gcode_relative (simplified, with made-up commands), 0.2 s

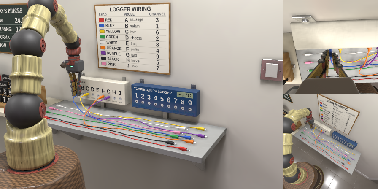R 617 288 97, 1 1 -100, -1 -100 -1, 11. Base. Camera -636 -837 549, 83 48 -28, 49 -87 -3

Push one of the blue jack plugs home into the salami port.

G91 G1 X3.2 Y0.6 Z0.2 A0.0 B0.0 C0.0 S0.0
